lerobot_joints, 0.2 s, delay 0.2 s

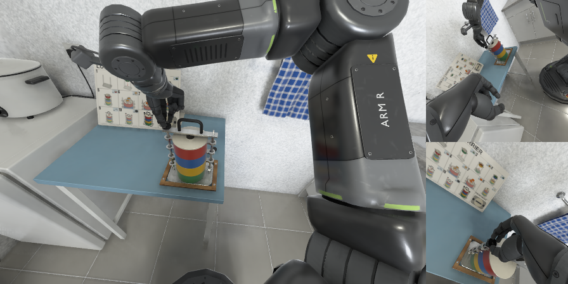R joints 145 23 -116 102 95 -89 107, 506 -120 1041, -1 0 -100, 79 -62 0, 13, tips 15 33 124, 24 61 126, 6 61 127, -10 40 66, -21 39 60. L joints 134 73 -90 95 132 -96 -40, 394 338 1102, 0 -1 -100, -25 97 -1, 5, tips 15 -32 124, 15 -62 126, 6 -43 74, -10 -40 66, -22 -39 59. Torso joints 192. Base. Head -31 35. Camera 144 -43 1282, 61 -43 -67, -52 -85 8
{"right_j1.pos": 144.7, "right_j2.pos": 23.3, "right_j3.pos": -115.9, "right_j4.pos": 102.0, "right_j5.pos": 94.8, "right_j6.pos": -89.1, "right_j7.pos": 106.6, "right_grip.pos": 13, "right_thumb_x.pos": 14.7, "right_thumb_y.pos": 33.3, "right_thumb_z.pos": 124.2, "right_index_x.pos": 24.1, "right_index_y.pos": 60.8, "right_index_z.pos": 125.7, "right_middle_x.pos": 6.4, "right_middle_y.pos": 61.0, "right_middle_z.pos": 126.5, "right_ring_x.pos": -10.0, "right_ring_y.pos": 40.3, "right_ring_z.pos": 65.9, "right_little_x.pos": -21.3, "right_little_y.pos": 38.8, "right_little_z.pos": 59.6, "left_j1.pos": 133.7, "left_j2.pos": 73.4, "left_j3.pos": -89.5, "left_j4.pos": 94.5, "left_j5.pos": 132.2, "left_j6.pos": -96.0, "left_j7.pos": -40.2, "left_grip.pos": 6, "left_thumb_x.pos": 15.4, "left_thumb_y.pos": -32.2, "left_thumb_z.pos": 124.4, "left_index_x.pos": 15.3, "left_index_y.pos": -61.7, "left_index_z.pos": 125.8, "left_middle_x.pos": 6.3, "left_middle_y.pos": -43.4, "left_middle_z.pos": 74.5, "left_ring_x.pos": -9.7, "left_ring_y.pos": -40.2, "left_ring_z.pos": 65.9, "left_little_x.pos": -21.5, "left_little_y.pos": -39.4, "left_little_z.pos": 59.5, "t1.pos": 192.0, "forward.pos": 0.0, "left.pos": 0.0, "turn_left.pos": 0.0, "pan.pos": -31.4, "tilt.pos": 34.6}

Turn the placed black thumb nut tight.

{"right_j1.pos": 138.7, "right_j2.pos": 42.1, "right_j3.pos": -107.9, "right_j4.pos": 108.6, "right_j5.pos": 93.2, "right_j6.pos": -65.0, "right_j7.pos": 50.2, "right_grip.pos": 13, "right_thumb_x.pos": 15.2, "right_thumb_y.pos": 33.5, "right_thumb_z.pos": 123.8, "right_index_x.pos": 23.9, "right_index_y.pos": 60.5, "right_index_z.pos": 125.9, "right_middle_x.pos": 6.4, "right_middle_y.pos": 60.5, "right_middle_z.pos": 125.4, "right_ring_x.pos": -10.0, "right_ring_y.pos": 40.4, "right_ring_z.pos": 66.4, "right_little_x.pos": -21.1, "right_little_y.pos": 38.8, "right_little_z.pos": 59.9, "left_j1.pos": 133.7, "left_j2.pos": 73.5, "left_j3.pos": -89.5, "left_j4.pos": 94.3, "left_j5.pos": 132.2, "left_j6.pos": -96.2, "left_j7.pos": -40.4, "left_grip.pos": 6, "left_thumb_x.pos": 15.2, "left_thumb_y.pos": -31.7, "left_thumb_z.pos": 124.5, "left_index_x.pos": 15.3, "left_index_y.pos": -61.6, "left_index_z.pos": 125.8, "left_middle_x.pos": 6.1, "left_middle_y.pos": -43.5, "left_middle_z.pos": 74.4, "left_ring_x.pos": -9.8, "left_ring_y.pos": -40.2, "left_ring_z.pos": 66.6, "left_little_x.pos": -21.2, "left_little_y.pos": -38.7, "left_little_z.pos": 59.7, "t1.pos": 191.4, "forward.pos": 0.0, "left.pos": 0.0, "turn_left.pos": 0.0, "pan.pos": -31.4, "tilt.pos": 34.6}
